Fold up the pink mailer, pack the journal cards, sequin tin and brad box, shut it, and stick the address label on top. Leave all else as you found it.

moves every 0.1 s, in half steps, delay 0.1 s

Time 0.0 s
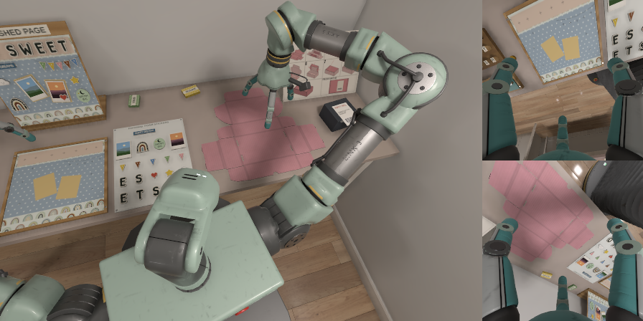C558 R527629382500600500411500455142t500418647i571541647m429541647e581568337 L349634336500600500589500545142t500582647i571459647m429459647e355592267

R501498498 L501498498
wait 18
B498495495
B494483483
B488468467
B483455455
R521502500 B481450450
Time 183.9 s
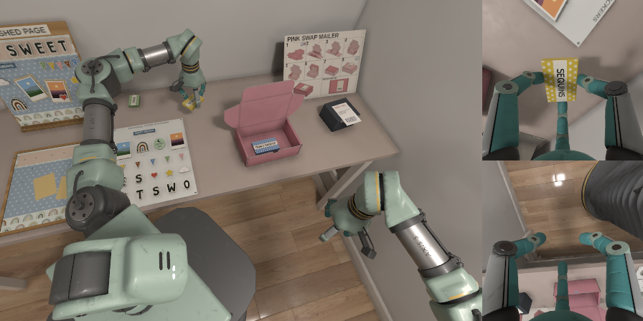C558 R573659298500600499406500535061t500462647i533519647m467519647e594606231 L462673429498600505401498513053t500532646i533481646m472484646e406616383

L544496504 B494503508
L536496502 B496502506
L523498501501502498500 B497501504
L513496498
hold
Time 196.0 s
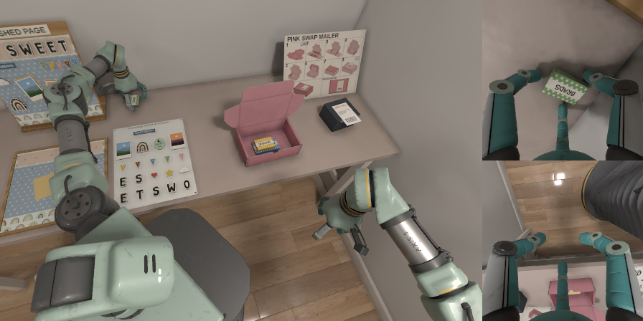C558 R568659299500600499406500533061t500462647i533519647m467519647e592606233 L391699446498600505407497537075t500545647i540477646m461478646e381630374

Lt500487499i490506500m510506500
Lt500494500i490506500m509505500
Lt500499500i499500500m501501500
Lt500496499i496502499m505503498
Lt500491497i492505497m510506496
Lt500489496i489506496m513508495
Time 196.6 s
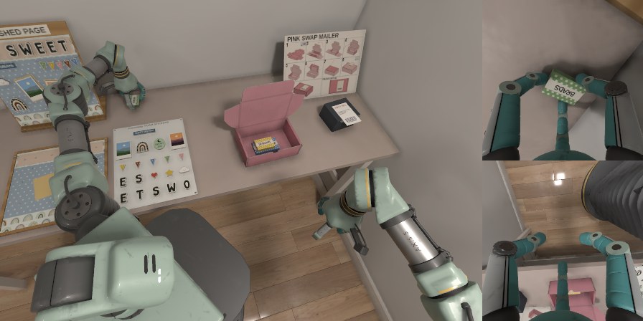C558 R568659299500600499406500533061t500462647i533519647m467519647e592606233 L391699446498600505407497537050t500532647i529483646m471483647e381630374

Lm512508496
hold
Lt500491497
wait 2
L503476497
L507452498500502500500e509478502
L521410497m511509496e510460504
L539380492e510450501
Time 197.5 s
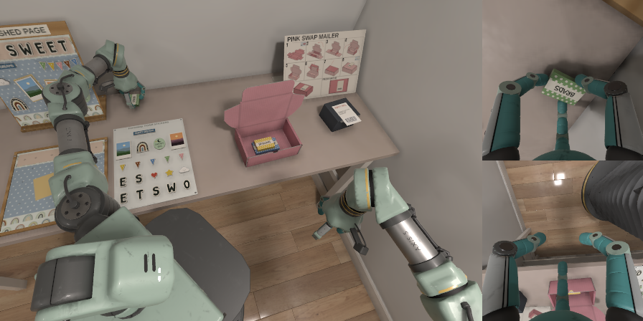C558 R568659299500600499406500533061t500462647i533519647m467519647e592606233 L391697446498600505407496537049t500531646i529483646m472483646e381629374

L567382469500498500500e494454492
L592404440500496500500e478464483
L610440411500494500500
L621464396500494500500
L623478387500494500500
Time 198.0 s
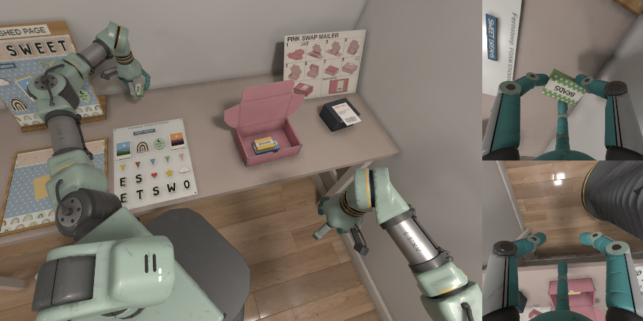C558 R569659299500600499406500533061t500462647i533519647m467519647e592606233 L404678440498600505407497536049t500531646i528483646m471483646e377621372

L627482385500494500500
L628484384498492499500
L628486384
L628486384498494499500
L627486383498494499500
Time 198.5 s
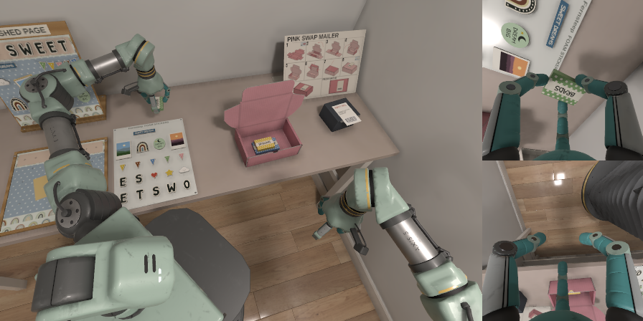C558 R568659299500600499406500533061t500462647i533519647m467519647e592606233 L429675418498600506405496532049t500531646i528483646m471483646e375621370

L627486383498492499500e561476530
L628486384498492499500
L628486384498492499500
L627486385
L627486385498494499500
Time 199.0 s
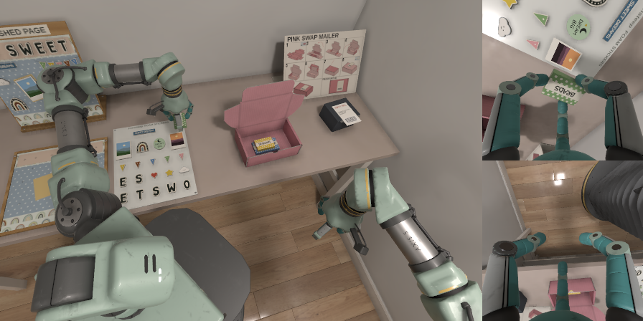C558 R568659299500600499406500533061t500462647i533519647m467519647e592606233 L454672396497600506404496527049t500531646i528483646m471483646e387617376

L627486385498494499500m511510495
L632486392498492499500e644482527
L639490409498492499500e653482520
L647496445
L654504486500494500500
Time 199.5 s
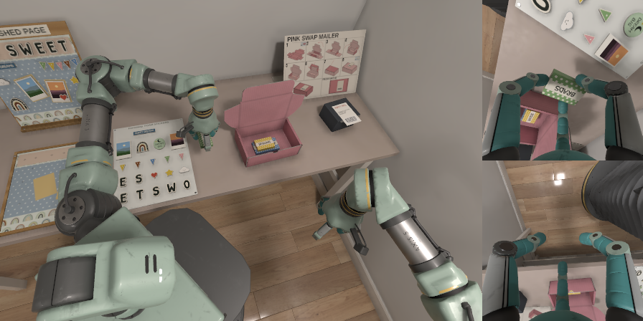C558 R569659299500600499406500533061t500462647i533519647m467519647e592606233 L480670375497600505403496523049t500532646i528483646m471484646e412613382

L653510528
L650516557
L645518577500498497500
L640518583
L636518585501498498500
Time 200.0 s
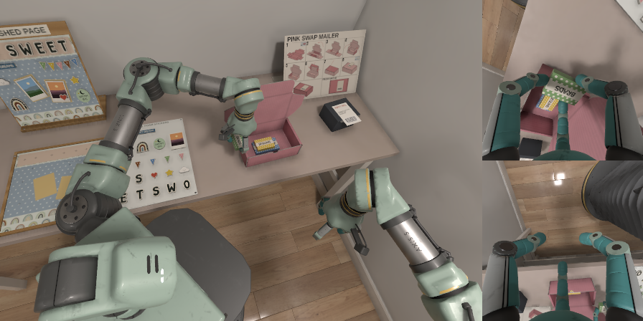C558 R569659299500600499406500533061t500462647i533519647m467519647e592606233 L510672379496600504402496520049t500532646i528483645m471484646e442613381

L624516577
L593512558i492506498m511509496
L556506536
L523500520
hold
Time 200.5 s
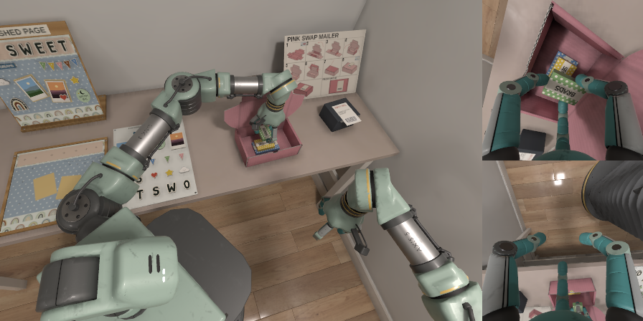C558 R569659299500600499406500533061t500462647i533519647m467519647e592606233 L533676392496600504402496519049t500532646i528484646m471484646e466616373

hold
hold
hold
hold
hold
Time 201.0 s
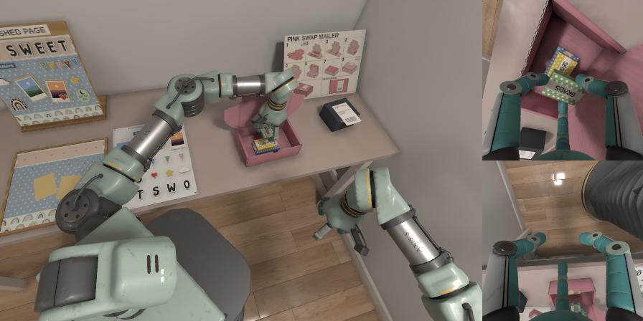C558 R569659299500600500406500533061t500462647i533519647m467519647e592606233 L534676393497600505402496519049t500532646i528484646m471484646e468616372

hold
L494498500
hold
L494498500
hold
L496498499
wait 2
L496534499
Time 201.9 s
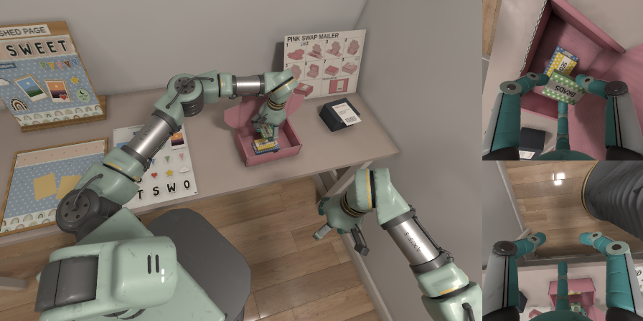C558 R569659299500600499406500533061t500462647i533519647m467519647e592606233 L534676394497600505402496519049t500532646i528484646m471484646e467616372

L496566499
L496578499
L497562497
L497542497
L497532497t500492498i494504498m509507497
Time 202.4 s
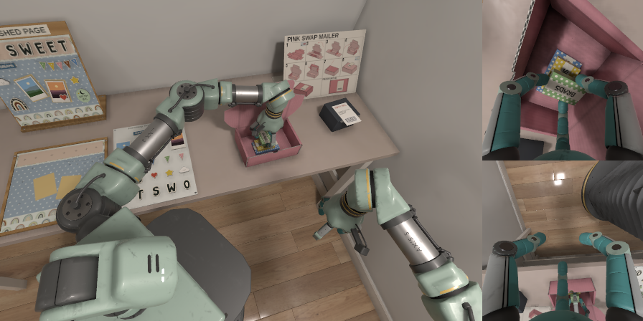C558 R569659299500600499406500533061t500462647i533519647m467519647e592606233 L534687394497600505402496519049t500532646i528484646m471484646e467622373

L497522497t500497499i498502499m503502499
Lt500501500i501500500m499500500
Lt500502500i502499500m498499500
Lt500503500i503498500m497499500
Lt500504500i504498500m497498500
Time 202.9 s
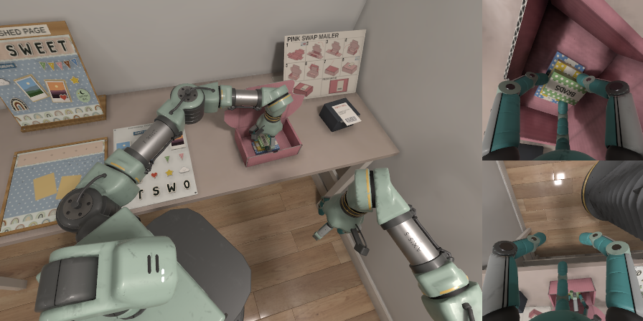C558 R569659299500600500406500533061t500462647i533519647m467519647e592606233 L534691394497600505402496519054t500534647i530483646m469483646e467625373

Lt500506500i504497500m495497500
Lm497498500
Li502498500m498498500
hold
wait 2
R488490508500472500500t500506500i495497500m505497500 L497448497
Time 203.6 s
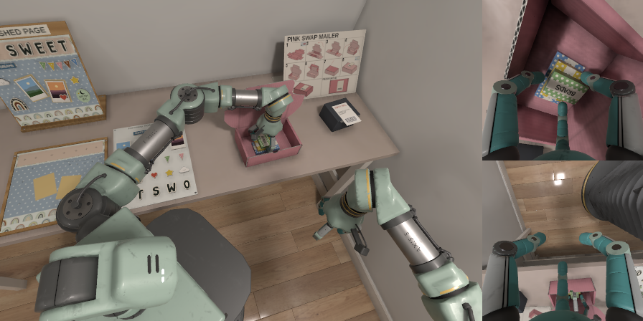C558 R569659299500600500406500533061t500462647i533519647m467519647e592606233 L534691394497600505402496519065t500541647i535480646m465480646e467625373

R480484517500446500500 L491400495500502500500t500496500i497502500m503502500
R470476525500422500500t500506500i495497500m505497500 L473364482498520499500t500495500m504502500
R468474528500412500500t500506500i495497500m505497500 L447364464497544500500t500495500i497502500m504502500
R465474528501410498500t500503499i497498499m503498499 L418388442496574502500t500496500i497502500m504502500
R466474529501410498500t500506498i493496498m508496498 L395410426495596503500t500497500i497502500m503502500
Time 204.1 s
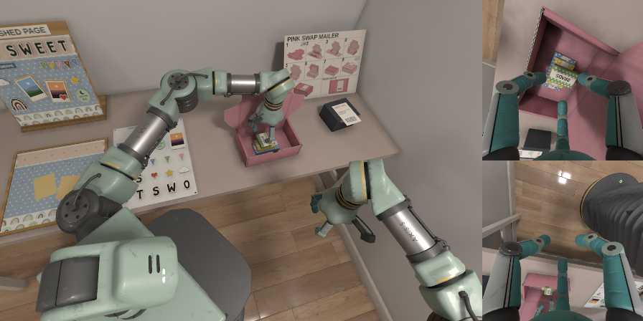C558 R565656303500600499400500493045t500470647i526515647m473515647e590603237 L530672390498600505405496531057t500535647i532481646m468482646e463615374

R466474529502410501500t500502499i498498499m503498499 L381430414495610503500i498501500
R466474529500410500500t500505499i495497498m506497498 L375436412493616502500t500494499i494504499m506504499
R466474529500410500500t500499501i502501501m498501501 L375440409493618502500t500499500i499501500m501501500
R468474528501410498500t500498501i502501501 L375440409493618502500t500501500
R469476526502412501500 L378442412494614500500i501499501m498499501
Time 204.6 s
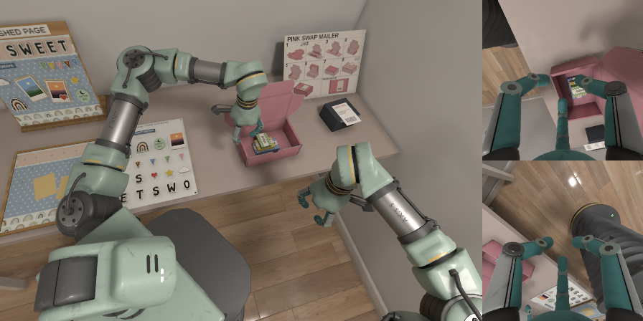C558 R559651309500600500423500437036t500474646i523513646m478513646e586597244 L507658374499600502452498588047t500531646i528484646m473485646e439602379

R473478524502420501500 L387446417496604502500
R479482518500440500500 L415458439497578500500
R487488512500462500500 L448472460497550500500
L475486480
L491494492499510502500
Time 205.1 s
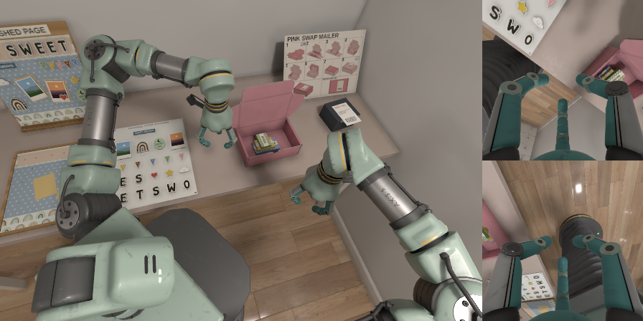C558 R554648313500600500458500409039t500472646i524514646m476514647e583593249 L489650361500600501508499600050t500533646i529483647m471484647e421597378

R500498497
hold
hold
hold
hold
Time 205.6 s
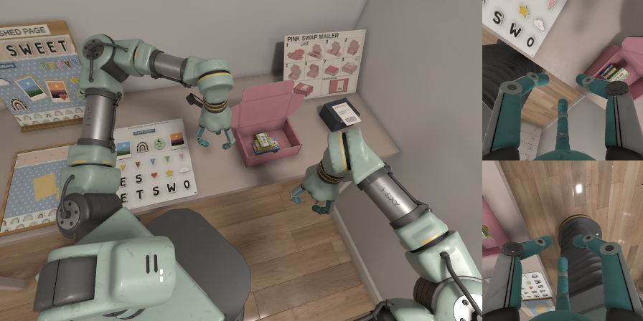C558 R554648313500600500459500409039t500472646i524514646m476514647e583593249 L488649361500600500510500599050t500533646i528483647m471484647e421596378

L500498497
R498498499 L501498496
R497498500
L501498496
hold
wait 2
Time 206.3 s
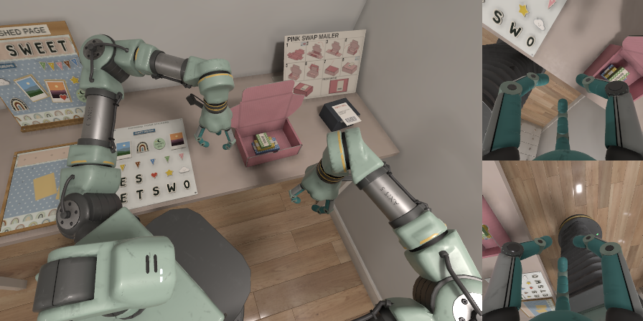C558 R554648314500600500459500409039t500472646i524514646m476514647e583593250 L489649361500600500510500599050t500533646i528483647m471484647e421596378

R500498497 B501498502
B503493507
B507486516
B511478525
B516470533
B520463541
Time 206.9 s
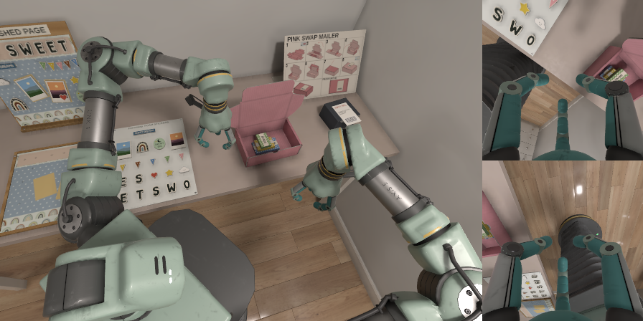C558 R556648316500600500463500407039t500472646i524514646m476514647e588593253 L489649361500600500506500600050t500533646i528483647m471484647e422596375

B524457549
B527452555
B529447561
B532443566
B535439570
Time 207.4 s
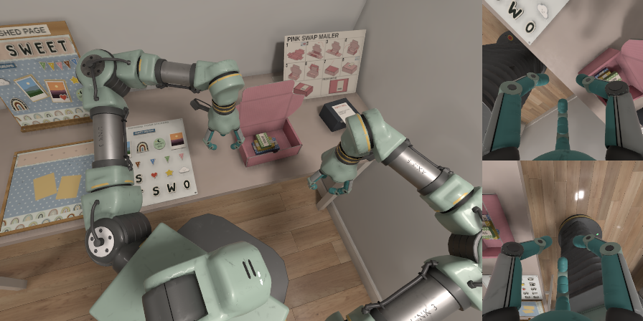C558 R568648328500600500479500402039t500472646i524514646m476514647e610593271 L495650360500600500489500599050t500533646i528483647m471484647e425596362

B537436573
B537435575
B538434576
B538434576
B538435575
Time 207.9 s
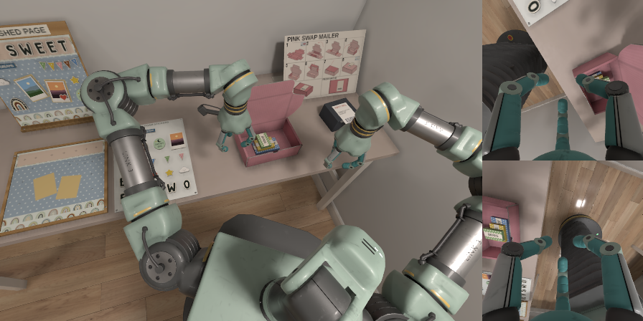C558 R582648348500600500505500400039t500472646i524514646m476514647e636593304 L502649360500600500464500593050t500533646i528483647m471484647e434596345

B536437573
B535439570
B532443566
B530447560
B526453554
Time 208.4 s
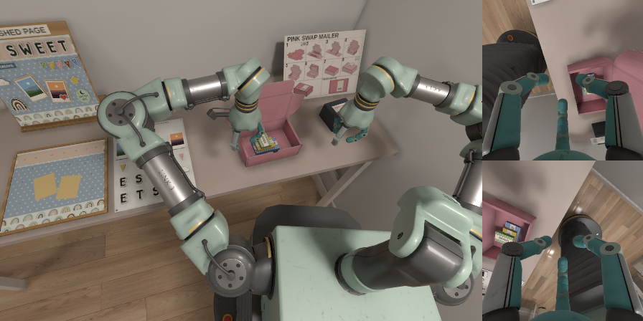C558 R589648371500600500530500404039t500472646i524514646m476514647e652593342 L509649363500600500442500581050t500533646i528483647m471484647e446596331

B523458548
B519465540
B515471532
B511479524
B507486516
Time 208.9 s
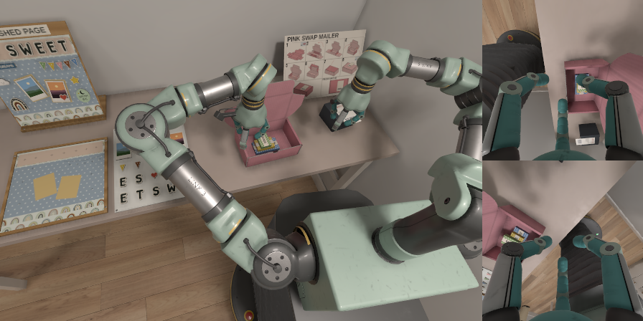C558 R591648386500600500544500410039t500472646i524514646m476514647e658593367 L513649365500600500430500571050t500533646i528483647m471484647e456596323

hold
hold
hold
hold
hold
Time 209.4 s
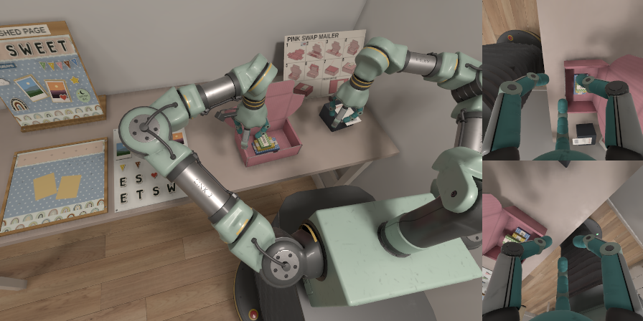C558 R590648388500600500547500412039t500472646i524514646m476514647e658593372 L513649365500600500428500569050t500533646i528483647m471484647e458596322

hold
hold
hold
hold
R481492534498472511500t500504500i497498500m503498500 L480492517504534493500t500496500i496502500m504502500
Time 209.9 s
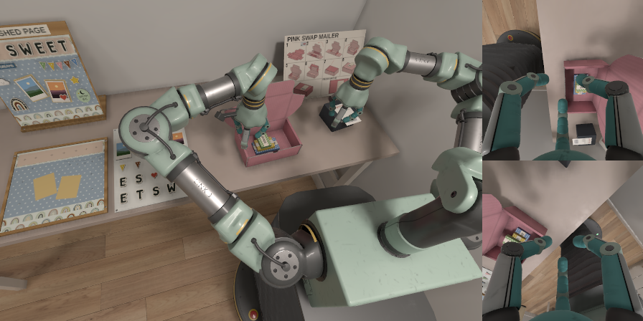C558 R590648388500600500547500412039t500472646i524514646m476514647e658593372 L513650366500600500428500569050t500533646i528483647m471484647e458596322

R464488572496446520500t500502499i497499499m503498499 L457486537508568485500i496503500m505503500
R447484605495422530500t500506498i493496497m508495497 L437482557511596481500t500495500i496503500m505503500
R441486619497416534500t500501500i499500500m501499500 L429482563516608479500t500495500i496503500m505503500
R440488620501416535500t500503500i497498500m504498499 L429482566520610480500t500496500i496502500
R443492620505420537500t500499501i502501502m498501501 L434484567524610481500t500498499i496502498m505502498
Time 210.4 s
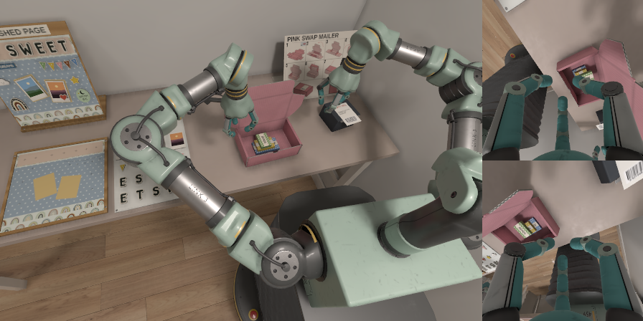C558 R582646404486599494577507436029t500477646i520512645m481511645e653596374 L504647374511599503469501595037t500526646i523487647m477487647e454598319

R447496615509428535500t500502500i498499500m503499500 L444486573527606484500t500499500i498501500m501500500
R451500611511436530500t500499501i501501501m498501501 L451490580529602485500t500497500i496502499m504502499
R464502583509454524500m498501501 L462494589530598487500t500494498i492504497m508505497
R479500548507472514500 L468500597533596486500t500500501i501499501m499500501
Rt500499500 L478502582529576491500t500502501m496498501
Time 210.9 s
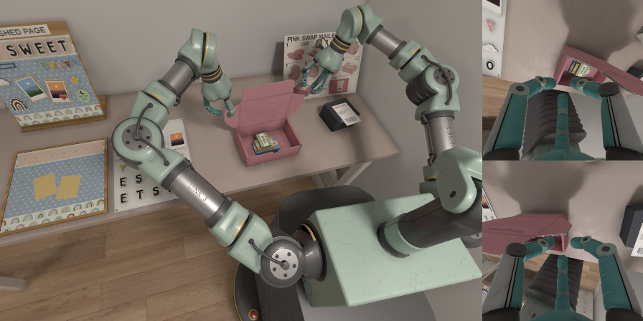C558 R571646425470595487593526475030t500477647i520512646m480511646e635602379 L494645390526596507537483591023t500521645i516490644m484491645e454601320

R500496503i501500500 L489500555521552494500
L498496527513528498500
R503496497502500501500
hold
hold
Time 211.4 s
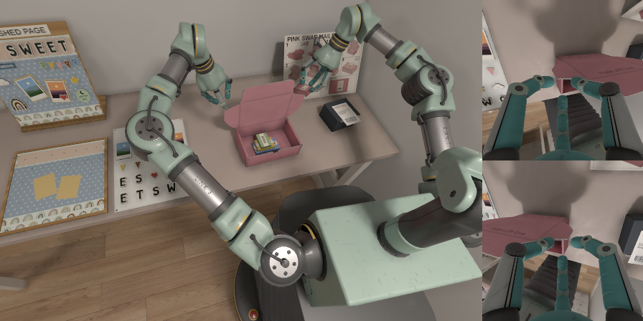C558 R570646427469594488593528479032t500476647i521512646m479512647e632602379 L491646400533594509561472574032t500524647i521488647m479488646e458603326

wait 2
R504498495 L503498497
hold
R504498495 L504498495
hold
L504496498
hold
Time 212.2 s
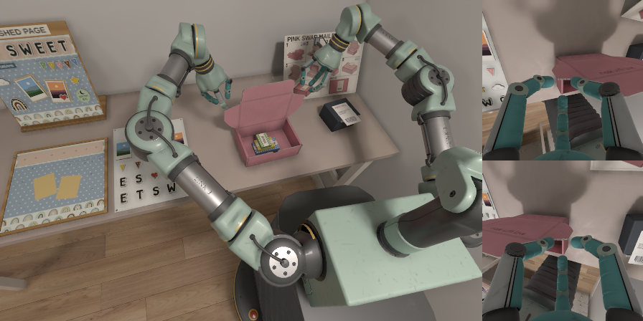C558 R570646427468594488593529479032t500476647i521512646m479512647e633603379 L491646400533594509561471574032t500524647i521488647m479488646e457603326

hold
hold
R491532492 L514532499
R479564487 L524564503502500501500
R473584485 L531584504
R476578487t500504500i497498500m504498500e498558514 L529576507t500496500i496503500m503502500
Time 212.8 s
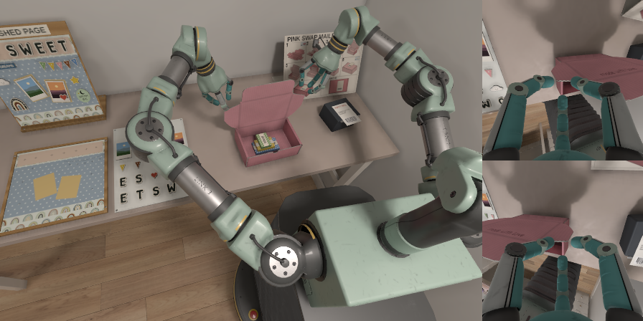C558 R569649426469594488593529479032t500476647i521512646m479512647e633605380 L493649400533594509561472574032t500524647i521488647m479488646e457605327

R485552490t500505500i496498500 L521548503t500495500i495503500m504502500
Rt500505500i496498500m504498500 L513524498t500495500i495503500m504502500
Rt500505500i496498500m504497500 Lt500495500i495503500m504502500
Rt500505500i496498500m504497500 Lt500495500i495503500m504502500
Rt500505500i496498500m504497500 Lt500495500i495503500m504502500
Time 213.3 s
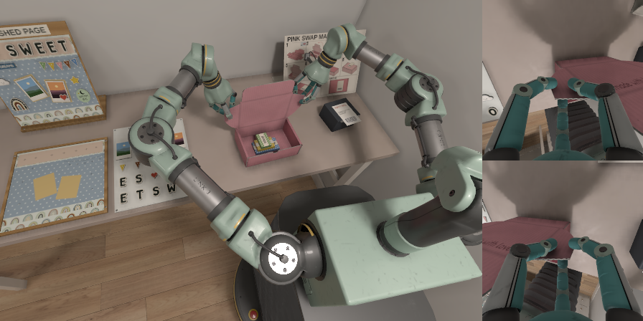C558 R565660425469594488593528478021t500482647i517510647m484509647e634612382 L496660401532594510561471574021t500518647i516491647m483490646e456611328

Rt500505500i496497500m505498500 Lt500495500i495503499m504502500
Rt500505500i496497500m505498500 Lt500495500i495503499m504503500
Rt500505500i496497500m505498500 Lt500495500i495503500m504503500
Rt500505500i495498500m503498500 Lt500495500i496502500m504503500
Rt500501500i495498500m500500499 Lt500495500i495502500m502501500
